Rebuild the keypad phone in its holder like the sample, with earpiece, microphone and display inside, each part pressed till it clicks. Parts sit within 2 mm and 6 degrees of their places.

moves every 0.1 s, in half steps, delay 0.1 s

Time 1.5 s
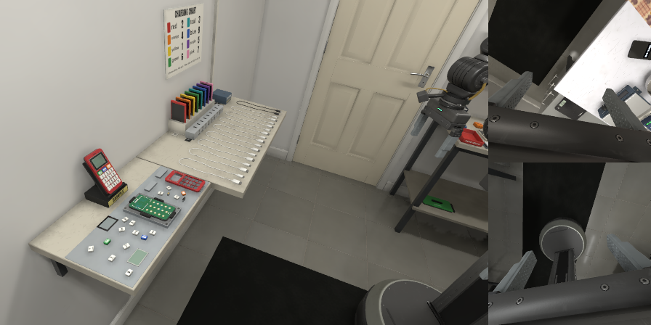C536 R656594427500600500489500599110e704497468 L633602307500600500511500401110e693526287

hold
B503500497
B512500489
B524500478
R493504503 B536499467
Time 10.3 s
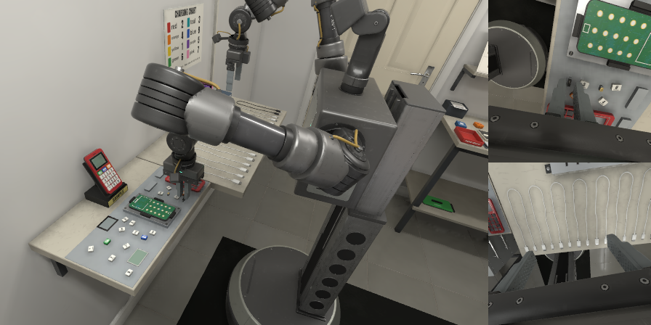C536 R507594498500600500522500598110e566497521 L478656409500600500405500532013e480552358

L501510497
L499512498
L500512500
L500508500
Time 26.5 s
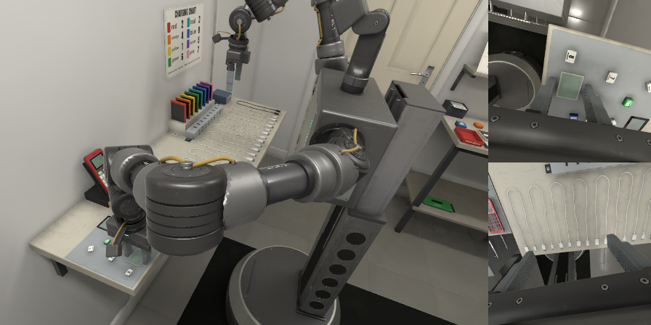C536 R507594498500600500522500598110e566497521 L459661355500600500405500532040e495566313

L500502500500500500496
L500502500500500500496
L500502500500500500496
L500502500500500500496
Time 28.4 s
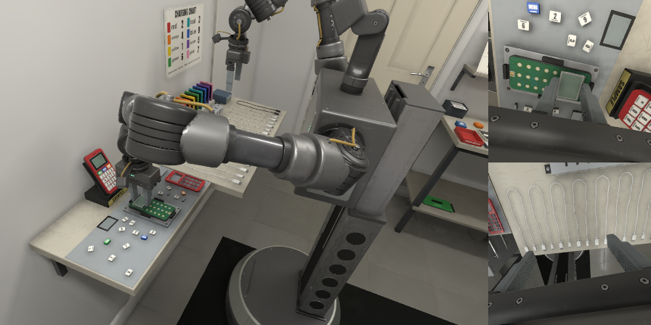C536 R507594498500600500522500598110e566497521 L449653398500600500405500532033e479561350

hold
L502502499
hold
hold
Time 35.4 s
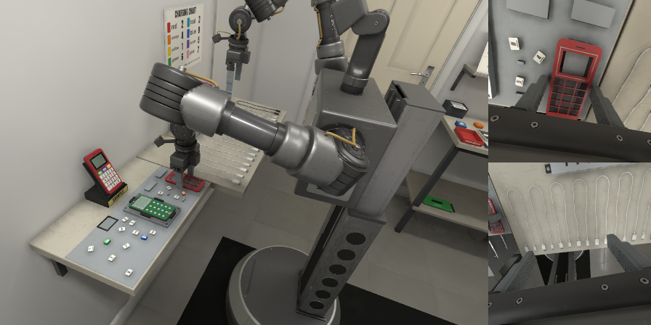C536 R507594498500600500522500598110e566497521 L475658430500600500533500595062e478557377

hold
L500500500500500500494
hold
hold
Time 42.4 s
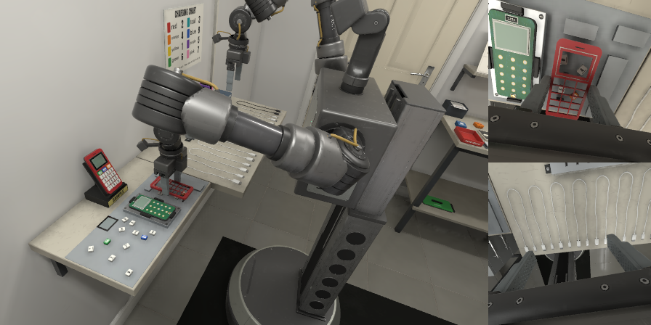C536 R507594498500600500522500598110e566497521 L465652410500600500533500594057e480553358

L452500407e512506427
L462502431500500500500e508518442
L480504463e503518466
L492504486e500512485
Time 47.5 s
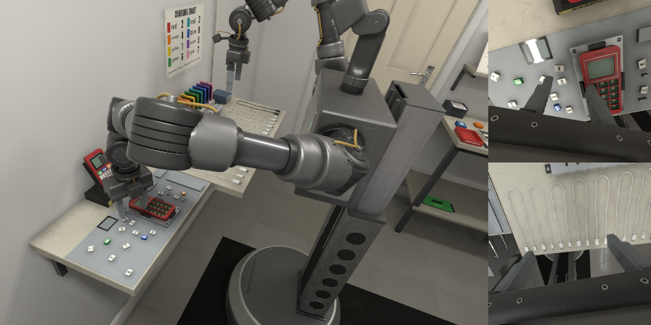C536 R507594497500600500522500598110e566497521 L444652384501600500585499553045e482557343

L440498482501616502500e489510524
L443500483501610502500e487530514
L455512487500586500500e488534512
L469524489500562500500
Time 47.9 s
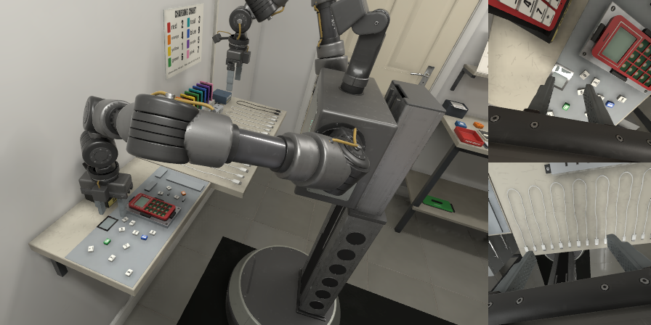C536 R507594498500600500522500598110e566497521 L433652380500600500598500483045e480560347

L483522496500534500500
L493516499498514501500
L500508500
hold
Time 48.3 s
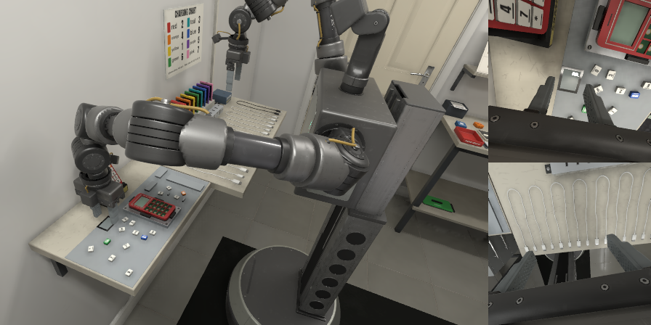C536 R507594498500600500522500598110e566497521 L431656380501600499595499467045e479563349

hold
hold
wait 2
L500502500
L500508500
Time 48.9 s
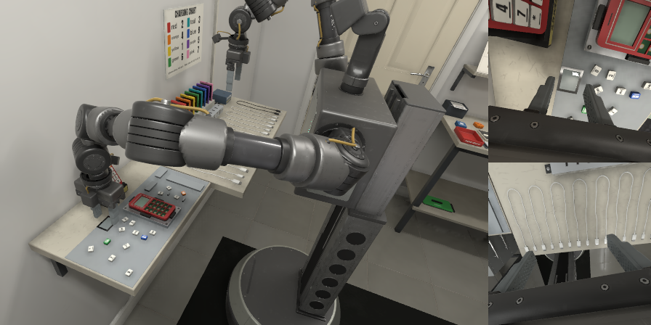C536 R507594498500600500522500598110e566497521 L431656380500600499595499468045e479563349

L500518500
L500524500
L501520502
L501514502
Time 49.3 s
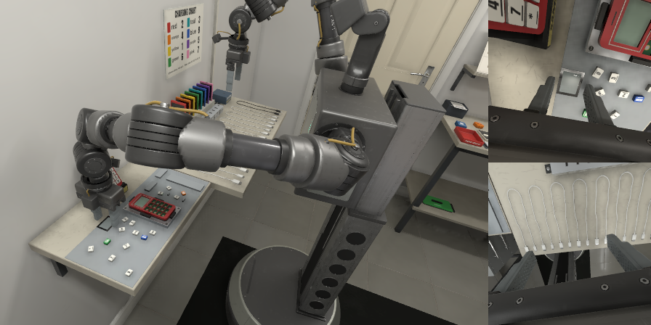C536 R507594498500600500522500598110e566497521 L430660380500600499595499468045e478565349

hold
hold
hold
L500502500500500500497
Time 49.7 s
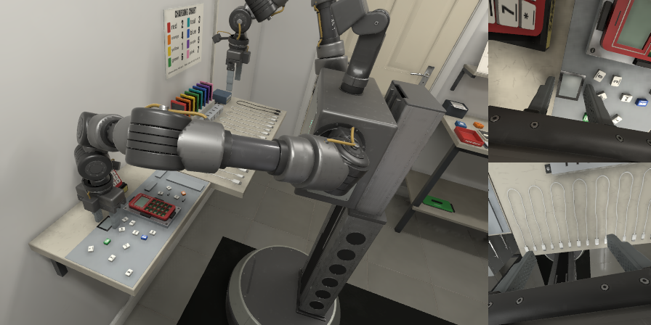C536 R507594498500600500522500598110e566497521 L430661380500600499595499468045e478566349

hold
L500502500501500502497
hold
L498502501500500500497
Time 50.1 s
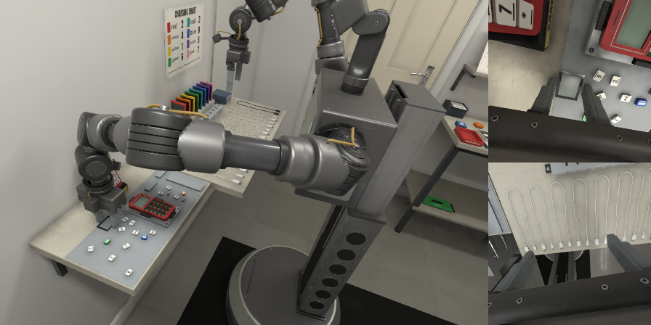C536 R507594498500600500522500598110e566497521 L431661380500600499595500468040e478566349

L498502501500500500500
L498502501500500500497
hold
L500502500500500500497
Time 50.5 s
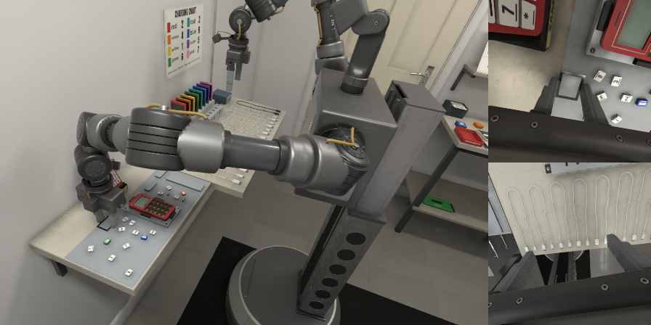C536 R507594498500600500522500598110e566497521 L430661380501600499595499468035e478566349

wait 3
L503494501
L510484509
L530466529
L549454549501500502500
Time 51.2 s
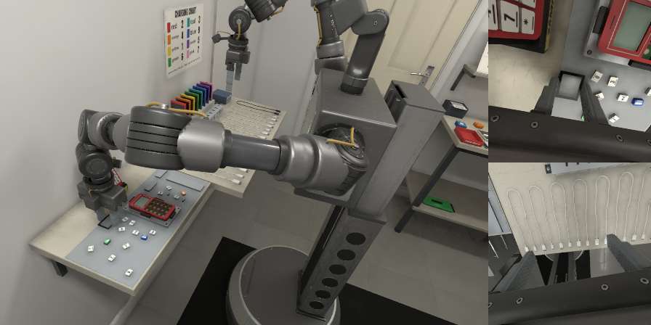C536 R507595497500600500522500598110e566497521 L433658382501600499595499468035e479563349

L568458567
L577474574
L563490560
L541500539
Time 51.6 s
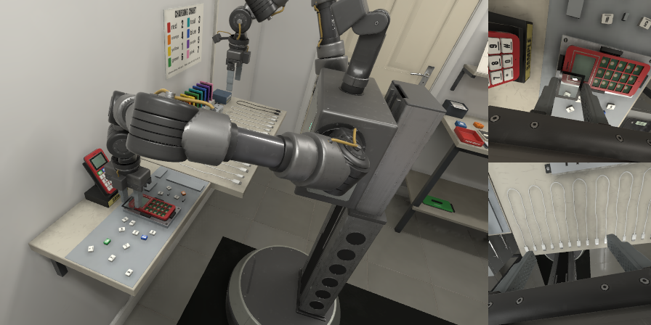C536 R507594498500600500522500598110e566497521 L447651396499600500595501467035e480559349

L519508520
L508510508
hold
hold
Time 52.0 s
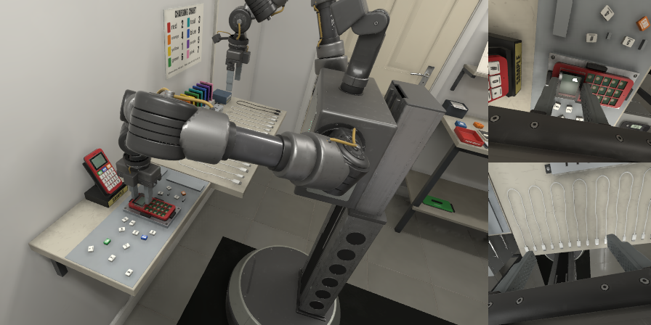C536 R507594497500600500522500598110e566497521 L449653398500600500595500467035e479559350

hold
L500500500
L500502500
L500506500
L498508501
L500506500
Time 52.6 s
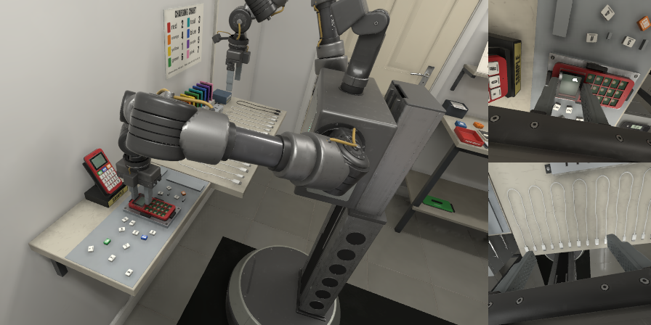C536 R507594498500600500522500598110e566497521 L449654398500600500595500467035e479560351

L500504500
hold
hold
L501500502500500500506
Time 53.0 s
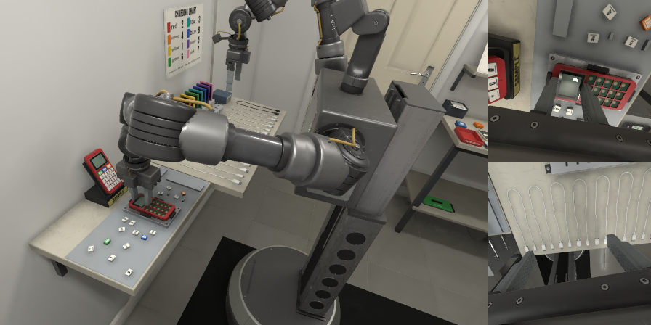C536 R507594498500600500522500598110e566497521 L449654398500600500595500467035e479560351

hold
hold
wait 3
L500498500
L500496500
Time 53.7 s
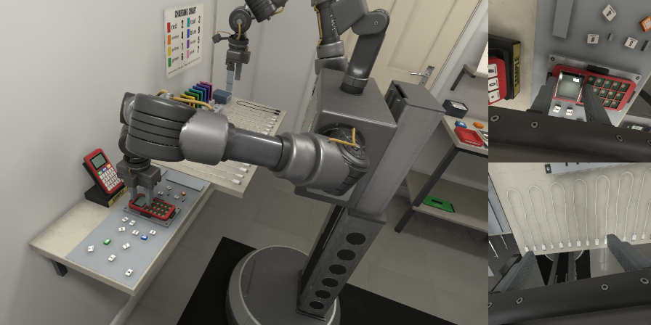C536 R507594498500600500522500598110e566497521 L449654398500600500595500467041e479560351

L500492500
L497492499
L492494501
L481498506
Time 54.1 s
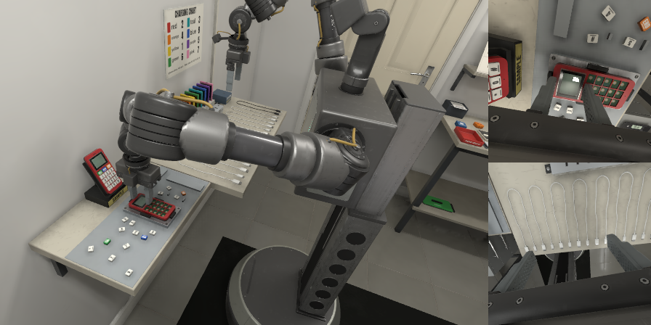C536 R507594498500600500522500598110e566497521 L448653398500600500595500467041e479560351

L473500509
L475502508
L483502505
L490508502
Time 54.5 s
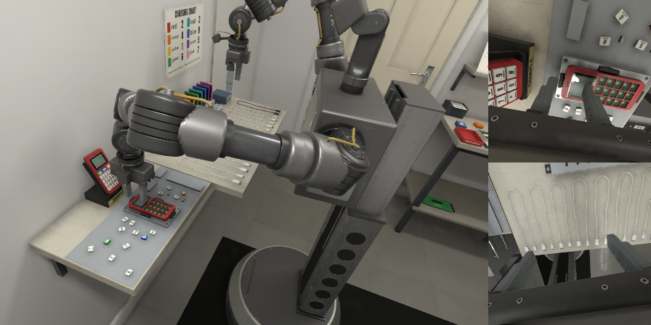C536 R507595498500600500522500598110e566497521 L444653400500600500595500467041e478560355

L498514501
L500514500
L500514500
hold
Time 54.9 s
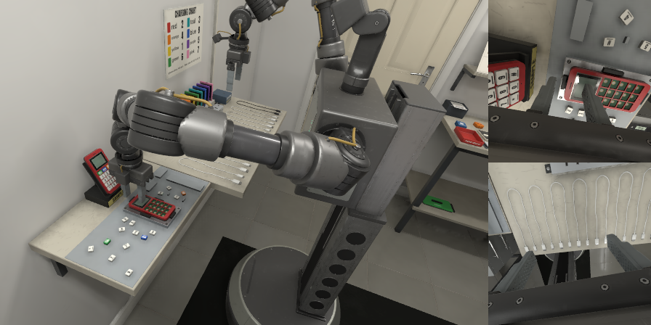C536 R507594498500600500522500598110e566497521 L443654400500600500595500467041e478561355

hold
L500512500
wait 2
L500506500
L500498500
L500488500
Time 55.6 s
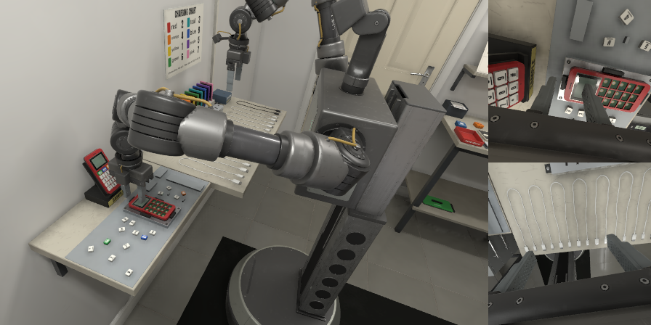C536 R507595498500600500522500598110e566497521 L443654400500600499595499467041e478561355

L498480496503500501497
L497482477
L494492455500500500500
L484498422500500500497
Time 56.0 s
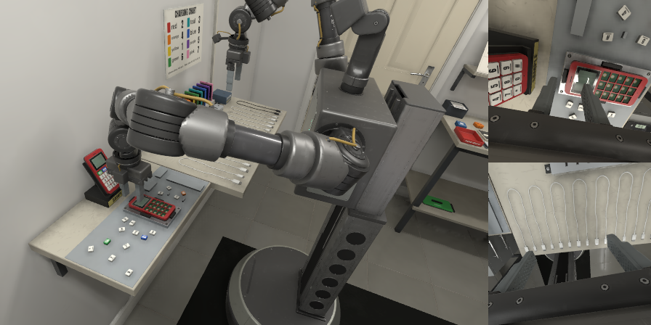C536 R507594498500600500522500598110e566497521 L443651396500600500594500467038e479559351

L477500395e518496436
L477500379500500500497e524494429
L479504380
L483512405500500500497
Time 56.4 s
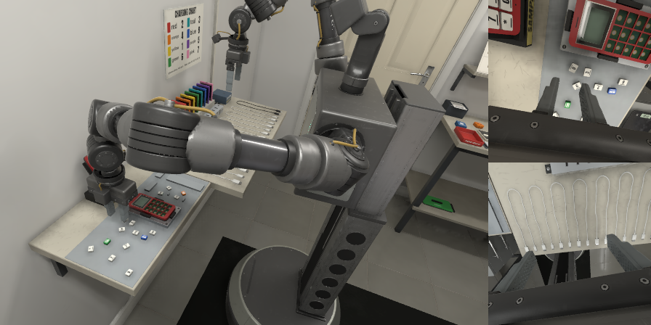C536 R507594497500600500522500598110e566497521 L438652373500600500594500467032e483559338

L488522436
L492524466498500501497
L496518486
L499508498500498500497
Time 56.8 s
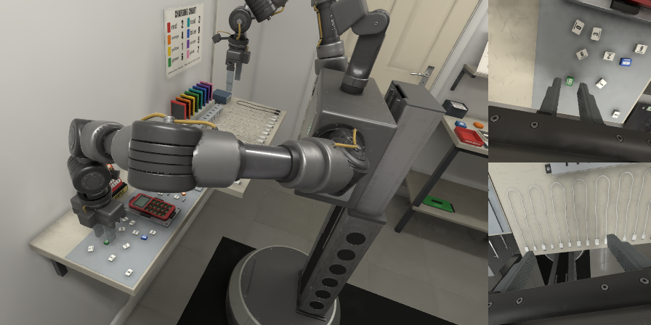C536 R507594497500600500522500598110e566497521 L436656364500600500594500467026e484562333

hold
L501500502500500500497
hold
L500500500500500500497
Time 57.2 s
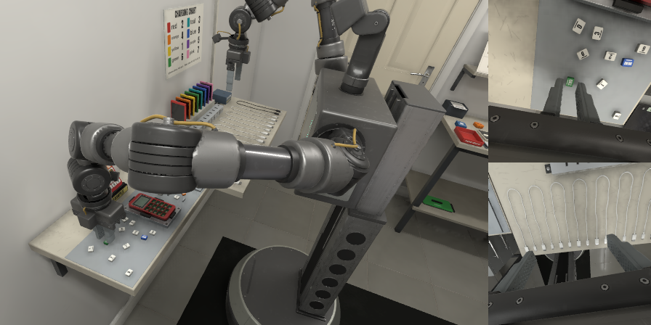C536 R507594497500600500522500598110e566497521 L436656364500600500595500468020e484562333

L500502500500500500500
L500504500500502500500
L501508502
L500512500500502500500
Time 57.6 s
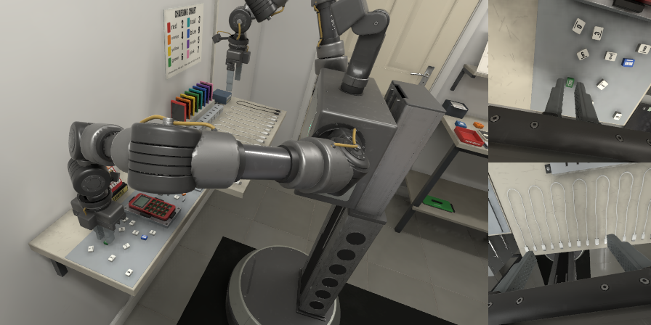C536 R507594497500600500522500598110e566497521 L436657364500600500594500467017e484563334

L500514500
L500510500
L500506500
hold
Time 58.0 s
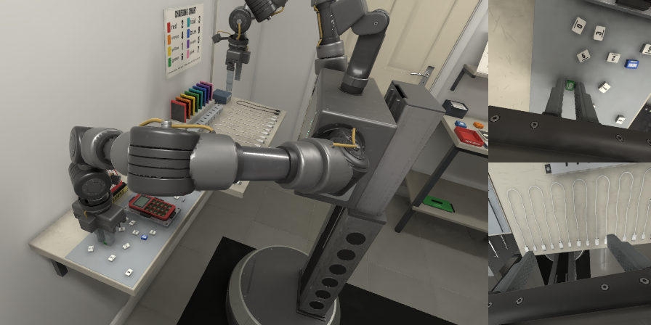C536 R507594497500600500522500598110e566497521 L436659364500600500594500466017e484564334

hold
L501500502500500500492
hold
hold
hold
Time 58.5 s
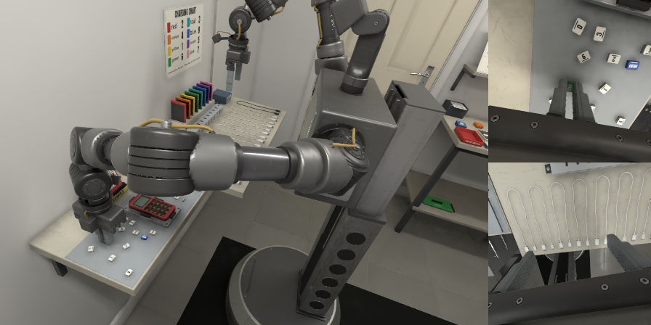C536 R507594498500600500522500598110e566497521 L436659364500600500594500466011e484564334

L502498499500500500497
hold
hold
L500500500
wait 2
L501494502500496500500
L502486506500486500500
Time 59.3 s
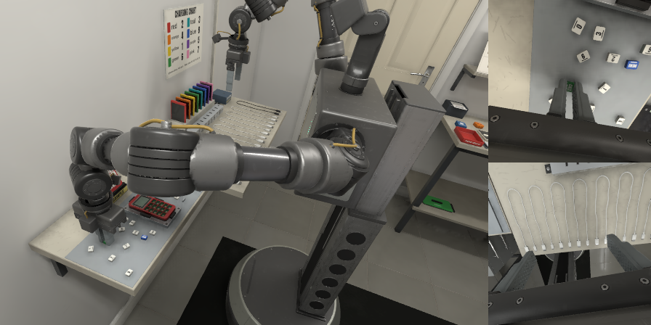C536 R507594498500600500522500598110e566497521 L436659364500600500594500467010e484564334

L507470512500462500500
L512458519500436500500
L517460525500414500500
L521472530499400498500
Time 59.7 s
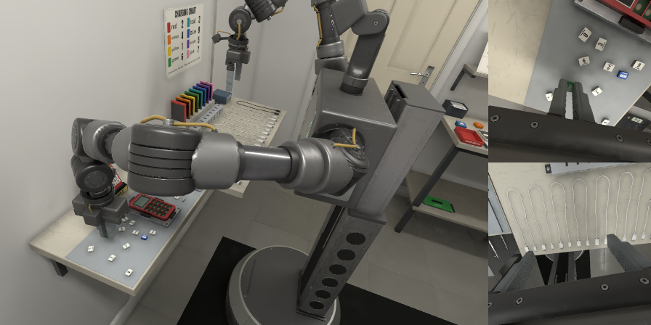C536 R507594498500600500522500598110e566497521 L438653367500600501600500498010e485562332

L523486534499392498500
L523496534500390500500e497498508
L522500532500390500500e497496508
L523498534500390500500e497490512
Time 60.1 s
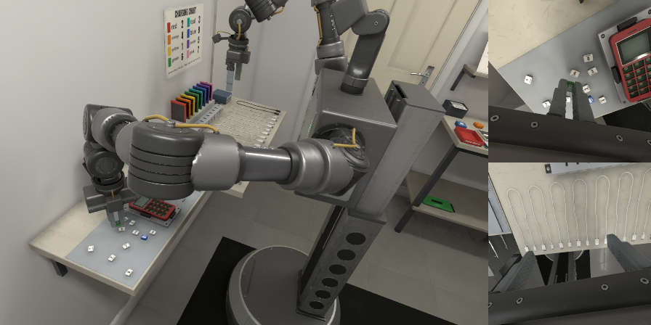C536 R507595497500600500522500598110e566497521 L443650374500600500574500568010e484562333

L523500534500390500500e495498513
L521500534500390500500e495500513
L520500533500390500500e496494515
L522500532500390500500e496494515
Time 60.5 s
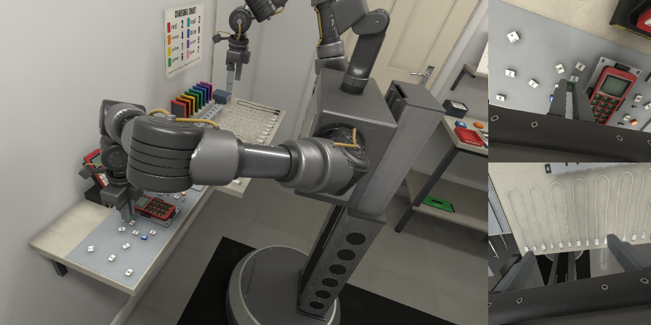C536 R507595498500600500522500598110e566497521 L447650381500600500505500600010e483561336

L522500532500390500500e496494515
L523500534502390499500e494496518
L520498533502394499500e494502516
L519500529499402498500e494502516
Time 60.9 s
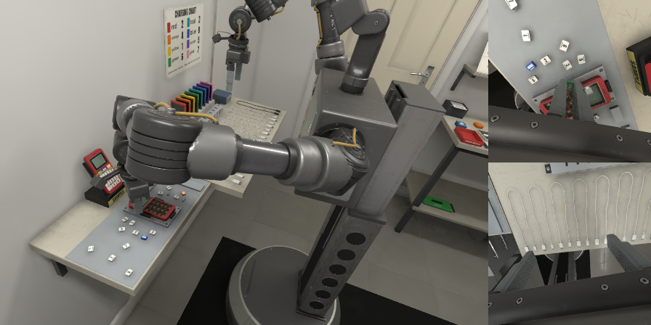C536 R507594498500600500522500598110e566497521 L451650387500600500434499575010e482560339

L516504522499424498500e496492517
L511506515500448500500e497490514
L506506508500472500500
L503508503
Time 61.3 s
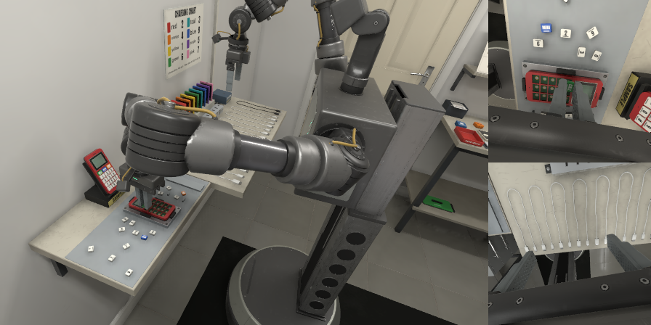C536 R507594498500600500522500598110e566497521 L454651391500600500406500535010e482559342

L500506500500498500500
L500502500
hold
hold
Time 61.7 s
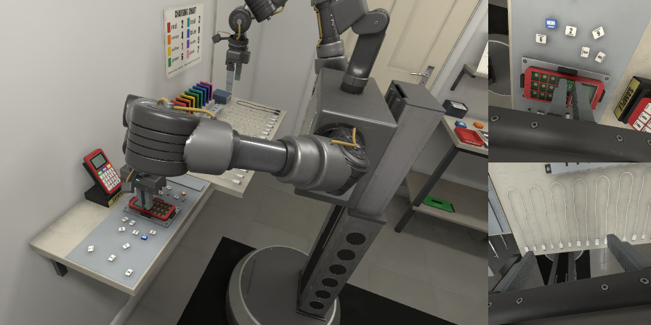C536 R507594498500600500522500598110e566497521 L454652391500600500406500533010e481560342

hold
L500502500
L499504498
L501510497
L501514497
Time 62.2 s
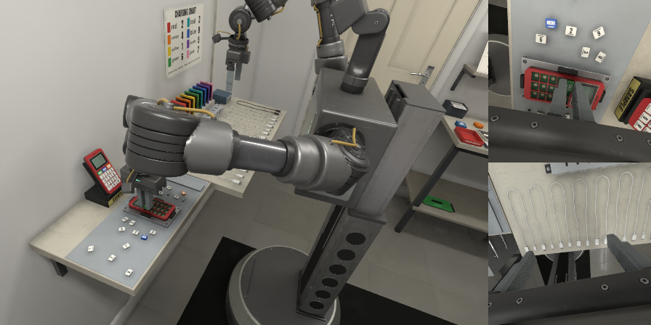C536 R507594498500600500522500598110e566497521 L454653391500600500406500533010e481561342

L500512500
L500508500
hold
hold
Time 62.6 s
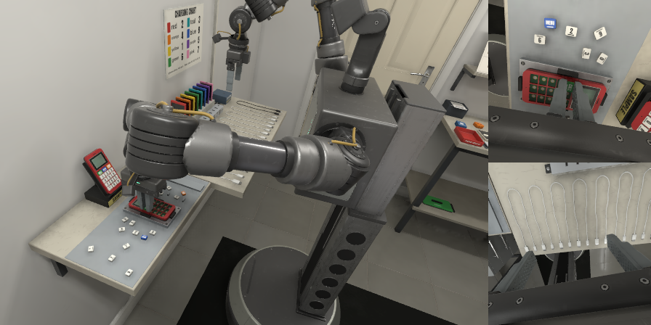C536 R507594498500600500522500598110e566497521 L454654391500600500406500533010e481562342

L500502500500500500506
L500500500
hold
L499500498
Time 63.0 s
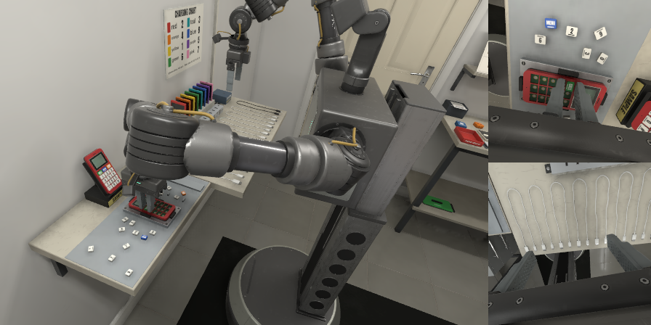C536 R507594497500600500522500598110e566497521 L454654391500600500406500533016e481562342

L500496500
L502492499
L506492499
L512494497
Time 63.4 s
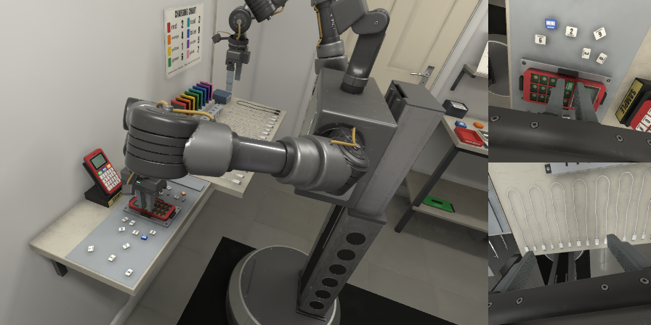C536 R507594498500600500522500598110e566497521 L455653391500600500406500533016e481561341

L514498496
L512502497
L508508499
L504512500
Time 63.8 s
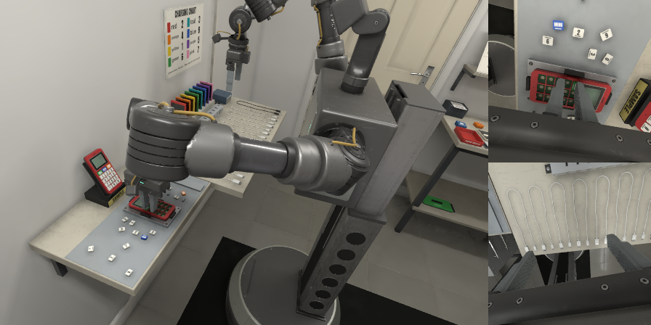C536 R507594497500600500522500598110e566497521 L457654391500600500406500533016e482561340

L500512500
L500514500
hold
hold
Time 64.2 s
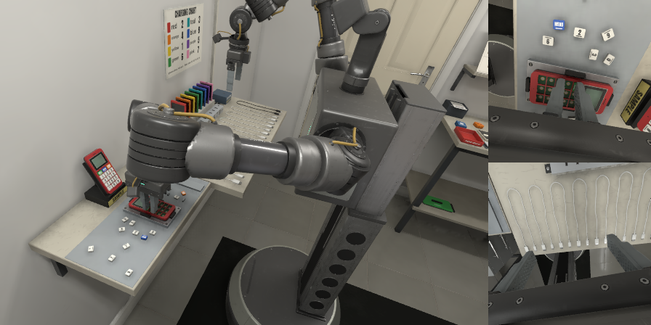C536 R507594498500600500522500598110e566497521 L457654391499600500406499533016e482562340

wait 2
L500506500
L502500499
L501490497
L501482493499498498503
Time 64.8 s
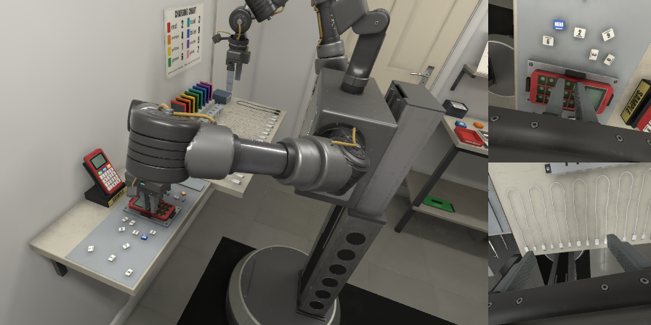C536 R507595498500600500522500598110e566497521 L457654390500600500406500533016e482561339

L502482475500494500500
L505490455500490500500
L504500429502484499500
L503506416502482499500e531506435
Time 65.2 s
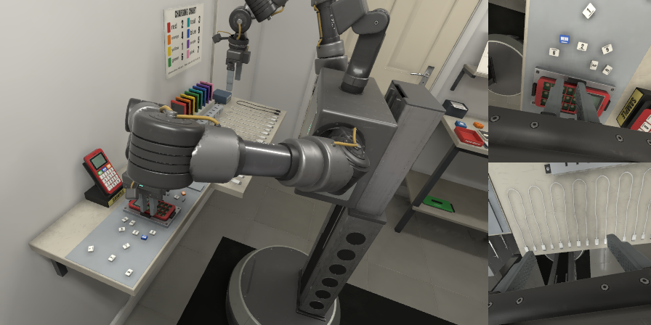C536 R507594498500600500522500598110e566497521 L458652380500600500403500525020e485561332

L503516425500484500500e527510445
L503522446500488500500e517514464
L503522472
L500516489
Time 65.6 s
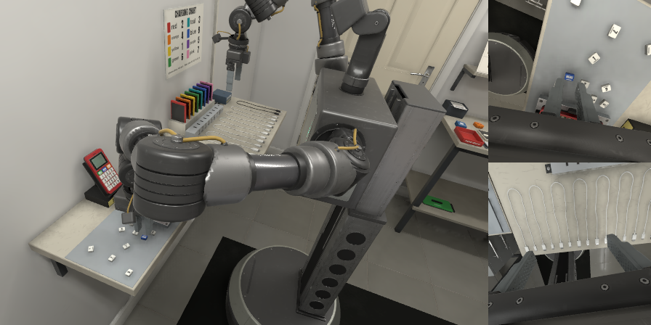C536 R507594497500600500522500598110e566497521 L458655370500600501402500518020e490563323

hold
L500502500
hold
hold
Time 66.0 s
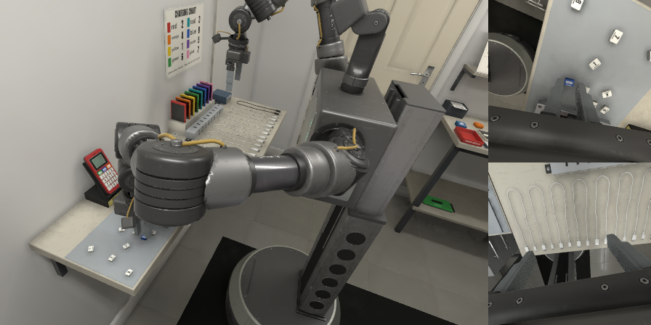C536 R507594497500600500522500598110e566497521 L458656370500600501402500518020e489564323

hold
L500502500
L500506500
L500512500
L500514500
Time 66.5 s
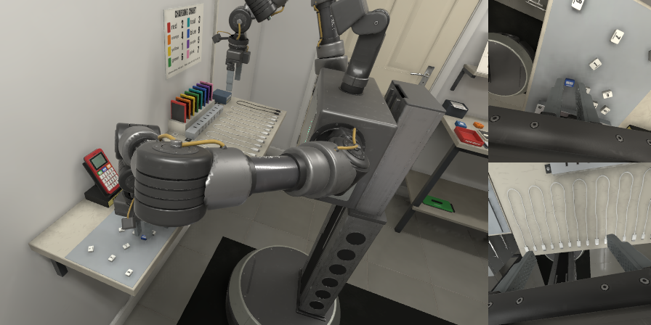C536 R507594498500600500522500598110e566497521 L458657370500600500402500518020e489565323

L500512500500502500500
L500508500
hold
hold
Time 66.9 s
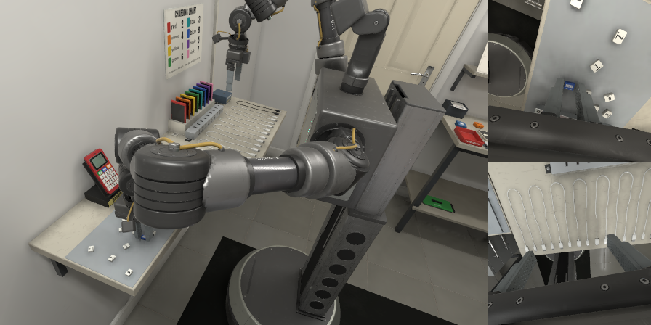C536 R507594498500600500522500598110e566497521 L458659370500600501402500519020e489566323

L503500501500500500492
hold
L500500500
hold
hold
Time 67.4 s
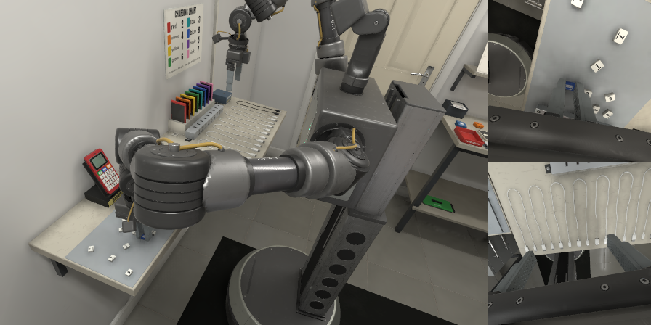C536 R507594498500600500522500598110e566497521 L458659370500600501402500519014e489566323

hold
L501492502498502501500
L501484506498510501500
L499468518500532500500
L496456532500558500500
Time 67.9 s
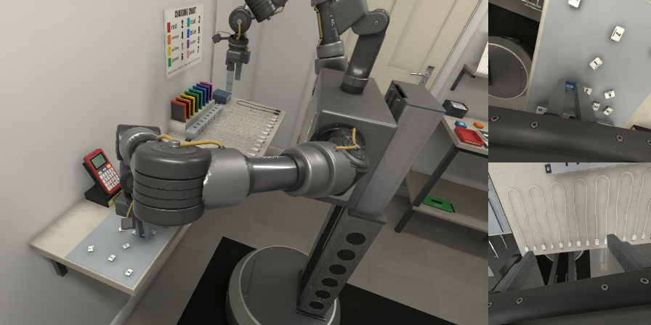C536 R507594497500600500522500598110e566497521 L458656371500600500404500528014e489564324

L494460546500586500500e489462540
L496474556499606498500e483468551
L494488561499616498500e480476556
L494496561500620500500e481480558
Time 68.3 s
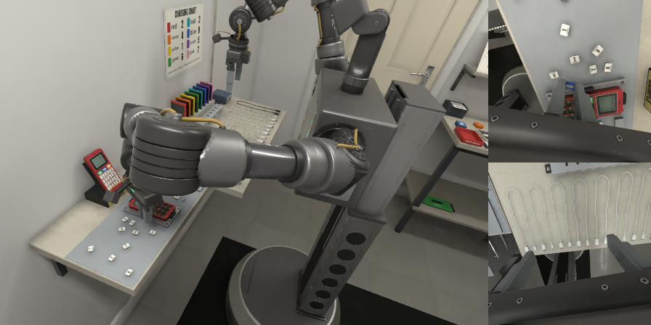C536 R507595498500600500522500598110e566497521 L457650382500600500445500583014e485557334

L493500560500618500500e481484558
L494500557500610500500e484484555
L496504547500588500500e488490544
L497506534500564500500e493494529
